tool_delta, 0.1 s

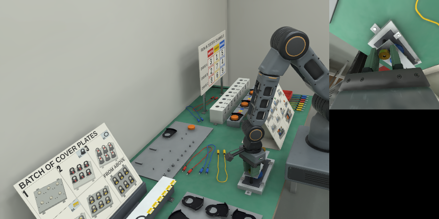R 271 787 977, 0 100 0, -45 0 89, 30. Base. Camera 878, -5 44 90, 99 11 0

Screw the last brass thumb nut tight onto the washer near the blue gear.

R499500500500500457500 B500500500
